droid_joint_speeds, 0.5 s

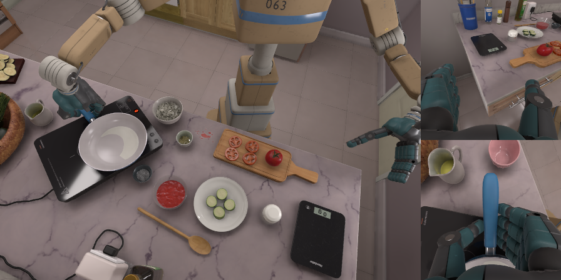R joints 11 68 61 -131 96 22, 331 -780 116, -23 -20 -95, -69 73 1, 23, tips 0 -26 179, 43 23 183, 14 23 183, -14 23 183, -43 23 183. L joints 8 41 84 91 -59 28, 580 325 108, 56 -64 -52, -74 -67 3, 156, tips 0 97 180, 43 -93 183, 14 -93 183, -14 -93 183, -43 -93 183. Torso joints 671. Camera 897 -348 879, -47 7 -88, 6 100 5

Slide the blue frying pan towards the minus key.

[0.14, -0.06, -0.14, -0.14, -0.10, -0.40, 0.95, 0.000, 0.000, 0.000, 0.000, 0.000, 0.000, 0.000, 0.000, 0.000, 0.000, 0.000, 0.000, 0.000, 0.000, 0.000, 0.00, 0.00, 0.00, 0.00, 0.00, 0.00, 0.00, 0.000, 0.000, 0.000, 0.000, 0.000, 0.000, 0.000, 0.000, 0.000, 0.000, 0.000, 0.000, 0.000, 0.000, 0.000, 0.000]
